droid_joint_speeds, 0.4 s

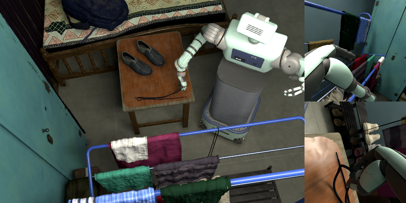R joints -32 18 14 116 76 -58 -74, 240 -368 617, 28 -25 -93, 61 79 -3, 0, tips 15 32 91, 16 44 92, 5 37 56. L joints 42 92 31 117 140 -79 96, 376 233 1299, 8 -87 -49, -99 -1 -14, 81, tips 13 10 103, 18 -89 104, 3 -89 105. Torso joints 185. Camera 1287 79 2578, -39 -26 -88, -45 89 -7

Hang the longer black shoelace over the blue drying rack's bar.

[-0.06, 0.06, 0.03, 0.17, 0.00, -0.06, 0.17, 1.00, 0.000, -0.002, 0.002, 0.000, 0.002, 0.002, 0.000, 0.000, -0.002, 0.00, 0.00, 0.00, 0.00, 0.00, 0.00, 0.00, 0.00, 0.000, 0.000, 0.000, 0.000, 0.000, 0.000, 0.000, 0.000, 0.000, -0.001]
